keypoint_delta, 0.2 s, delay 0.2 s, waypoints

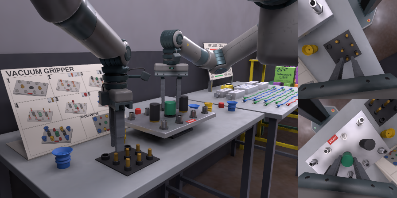R 86 232 959, 0 100 0, -100 0 2, 46. L -89 276 659, 0 100 0, 44 0 -90, 30. Base. Camera 340, 0 21 98, 100 0 0

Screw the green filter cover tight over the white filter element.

R499502499511499502493501502 L499500499 B500500500
